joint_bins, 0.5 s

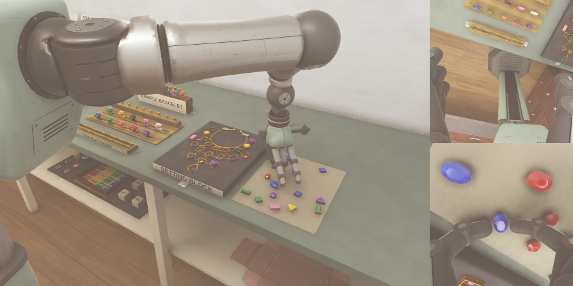R joints 96 59 -123 87 -66 4 -96, 502 -458 5, -5 -4 -100, -83 -56 6, 18, tips 0 -19 129, 23 102 129, 0 17 130, -23 102 129. L joints 152 5 -140 73 -84 69 -139, 541 141 495, 0 0 -100, 0 -100 0, 126, tips 0 76 145, 23 -74 147, 0 -74 147, -23 -74 147. Torso joints 729. Base. Camera -313 -558 589, 80 29 -53, 33 -94 -1

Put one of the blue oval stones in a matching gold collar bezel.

128 128 128 128 128 128 128 12 128 132 127 128 128 128 128 123 128 128 128 128 128 128 128 128 128 128 128 255 128 128 128 128 128 128 128 128 128 128 128 128 128 128 128 128
